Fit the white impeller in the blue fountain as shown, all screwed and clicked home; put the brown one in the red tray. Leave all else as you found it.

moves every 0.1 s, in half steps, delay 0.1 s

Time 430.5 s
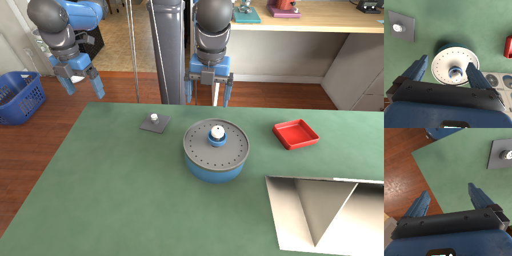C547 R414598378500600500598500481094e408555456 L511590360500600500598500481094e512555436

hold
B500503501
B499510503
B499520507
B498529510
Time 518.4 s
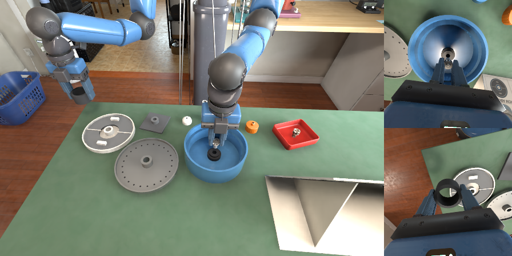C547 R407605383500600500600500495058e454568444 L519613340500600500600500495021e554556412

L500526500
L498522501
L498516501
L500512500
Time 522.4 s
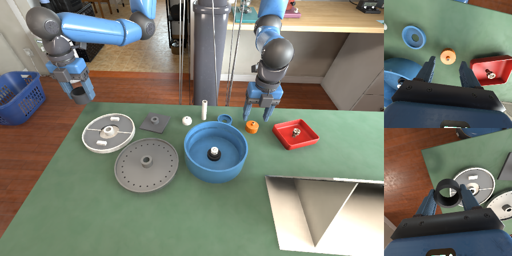C547 R407605383500600500600500495058e454568444 L555618371500600500600500495060e573570448

hold
L500526500
L500554500
L501558502
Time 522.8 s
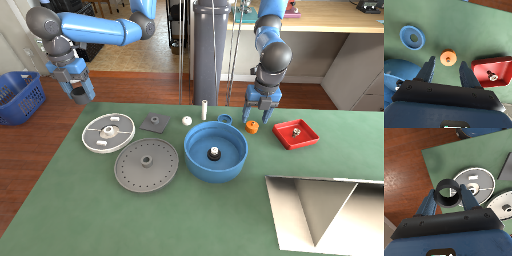C547 R407605383500600500600500495058e454568444 L555622371500600500600500495060e573570448

L501548502
L500528500
hold
hold
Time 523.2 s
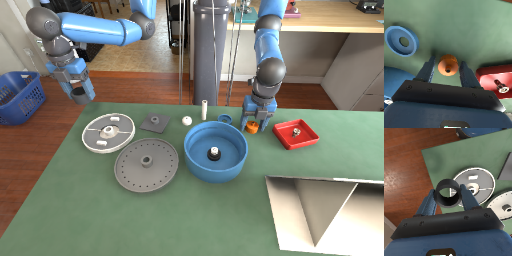C547 R407605383500600500600500495058e454568444 L555630371500600500600500495060e573570449

L501500502500500500460
L501500502500500500460
L500500500500500500460
hold
hold
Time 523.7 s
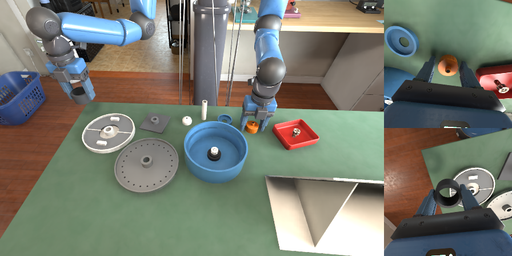C547 R407605383500600500600500495058e454568444 L555630371500600500600500495060e573570449

L500498500500500500460
L500498500500500500490
L500498500500500500490
L500500500500500500490
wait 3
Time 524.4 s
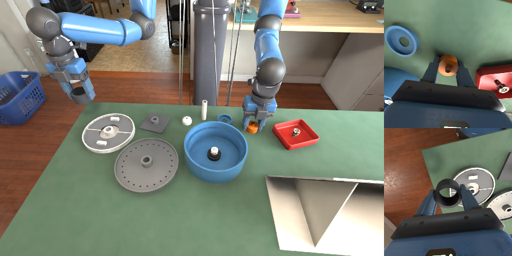C547 R407605383500600500600500495058e454568444 L555630371500600500600500495043e573570449

hold
L494476496500454500500
L484450487500406500500
L471430475500390500500
L460422466500390500500
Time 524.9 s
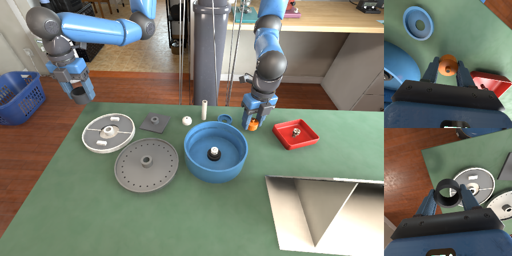C547 R407605383500600500600500495058e454568444 L553623369500600500592500539043e573570447

L449428458500392500500
L441440450501394502500
L433462445501394502500
L426484439500394500500
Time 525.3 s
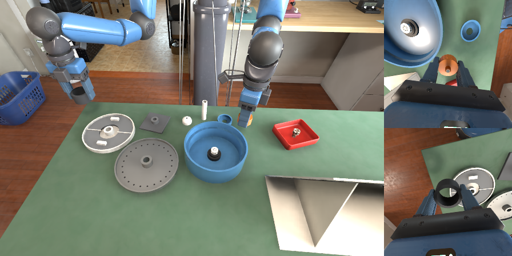C547 R407605383500600500600500495058e454568444 L541609359500600500535500594043e568568435

L422496436500392500500
L422498435498390501500
L432504443498390501500
L444510453498392501500
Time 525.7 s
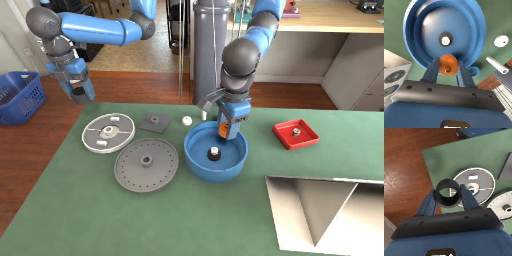C547 R407605383500600500600500495058e454568444 L524608345501600500455500589043e558561419

L467522472499426503500
L490532491499470503500
L500524500498494501500
L503510501
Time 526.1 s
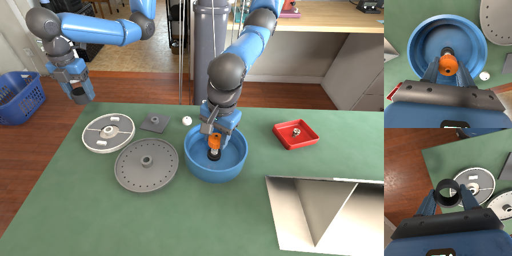C547 R407605383500600500600500495058e454568444 L518613340500600501421500561043e554556412

hold
hold
hold
L500514500
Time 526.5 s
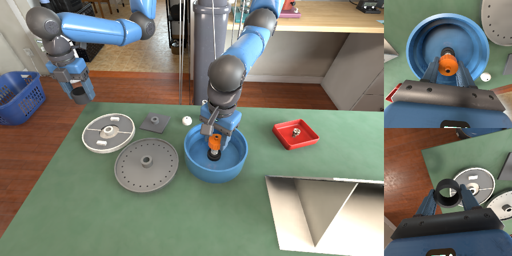C547 R407605383500600500600500495058e454568444 L518614340500600500421500562043e554557412

L502528499
L502536499
L502536499
L501532502
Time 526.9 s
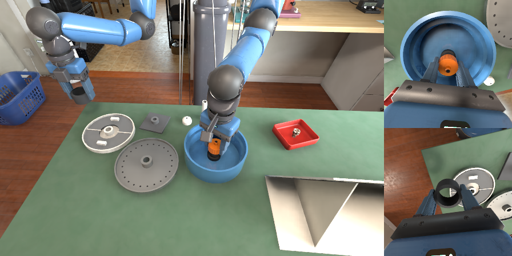C547 R407605383500600500600500495058e454568444 L519620340500600500421500562043e554556412

L501524502
hold
L501502502
hold
